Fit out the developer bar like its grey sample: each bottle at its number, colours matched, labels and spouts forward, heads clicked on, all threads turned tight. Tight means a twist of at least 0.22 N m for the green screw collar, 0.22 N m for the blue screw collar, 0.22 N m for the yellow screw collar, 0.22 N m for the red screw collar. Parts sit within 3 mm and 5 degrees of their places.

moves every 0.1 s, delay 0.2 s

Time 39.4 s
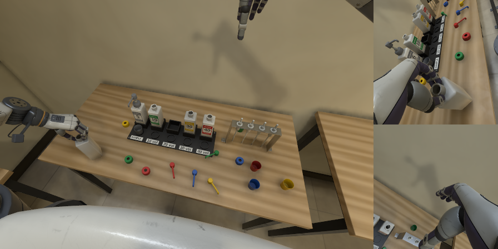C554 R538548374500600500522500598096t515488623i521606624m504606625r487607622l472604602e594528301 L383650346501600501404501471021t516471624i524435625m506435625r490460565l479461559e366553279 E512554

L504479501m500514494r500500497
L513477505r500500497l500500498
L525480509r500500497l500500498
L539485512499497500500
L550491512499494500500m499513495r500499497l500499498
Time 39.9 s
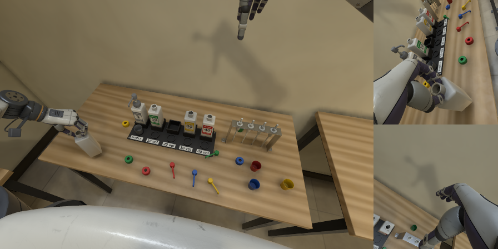C554 R538548374500600500522500598096t515488623i521606624m504606625r487607622l472604602e595528301 L387642348501600501404501471019t516470624i524436625m506435625r490460561l479461555e365552276 E512554

L558493507500488500500
L559493501501483500500
L551493496501482499500r499499499l500499498
L544494494500482499500
L539496494499482500500
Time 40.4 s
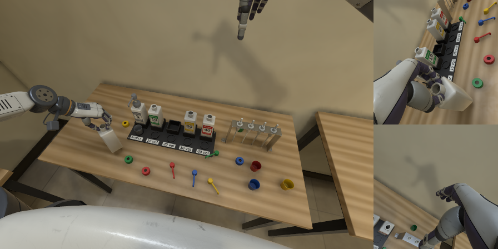C554 R538548374500600500522500598096t515488623i521606624m504606625r487607622l472604602e594528301 L415637351500600501412501453019t515469624i524436625m506436625r490459558l479460553e365551276 E512554

L536496496500483500500r500499499
L534496497500483499500
L532496498500483499500
L532496499500483500500e506501520
L531496502500480500500e510502526
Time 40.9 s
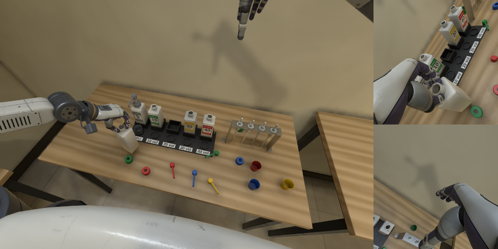C554 R538548374500600500522500598096t515488623i521606624m504606625r487607622l472604602e594528301 L435635349501600500431501428019t515469624i524436625m506436625r490458556l478459551e365552278 E512554

L532496506500477500500
L533497509500474500500
L535496514501469500500
L534496518501465500500
L532497522500464500500
